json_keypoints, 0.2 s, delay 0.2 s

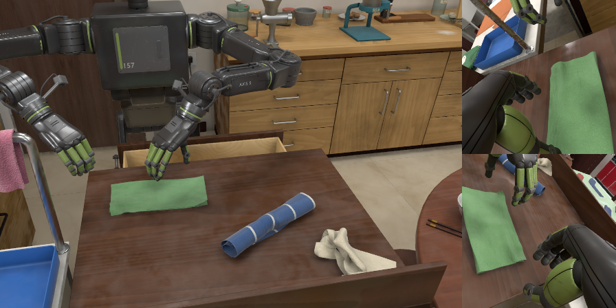R 480 -174 916, -4 15 -99, 69 71 8, 36, tips 15 21 124, 21 73 126, 4 72 125, -12 73 122, -28 75 109. L 498 40 893, 2 0 -100, -44 90 -1, 84, tips 15 3 124, 21 -96 126, 4 -97 126, -12 -97 121, -28 -97 106. Base. Camera 1383 11 1496, -82 17 -54, 20 98 1
{"right": {"points": [484.6, -192.2, 1034.7, 460.4, -194.1, 913.8, 499.6, -153.7, 918.5], "thumb": [14.9, 21.1, 124.4], "index": [20.5, 72.6, 125.6], "middle": [3.6, 72.4, 125.1], "ring": [-12.4, 72.8, 121.6], "little": [-27.6, 74.9, 109.3]}, "left": {"points": [495.5, 40.0, 1013.3, 475.2, 86.7, 892.9, 520.8, -6.7, 893.8], "thumb": [14.8, 2.9, 124.4], "index": [21.4, -95.6, 125.8], "middle": [3.6, -96.5, 125.7], "ring": [-12.3, -96.8, 121.4], "little": [-27.6, -97.0, 106.0]}, "base": [0.0, 0.0, 0.000]}

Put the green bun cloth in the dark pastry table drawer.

{"right": {"points": [484.7, -192.0, 1034.8, 460.6, -193.8, 914.0, 499.7, -153.7, 918.6], "thumb": [15.1, 20.3, 123.9], "middle": [3.6, 72.5, 125.0], "ring": [-12.1, 72.6, 121.6], "little": [-27.7, 75.1, 109.3]}, "left": {"points": [487.7, 18.7, 996.6, 480.0, 68.8, 875.9, 505.9, -32.3, 877.4], "thumb": [14.9, 3.1, 124.4], "index": [21.4, -95.4, 125.7], "middle": [3.7, -96.7, 125.7], "ring": [-12.2, -97.1, 121.4], "little": [-27.5, -97.2, 105.9]}, "base": [-0.1, 0.0, 0.000]}
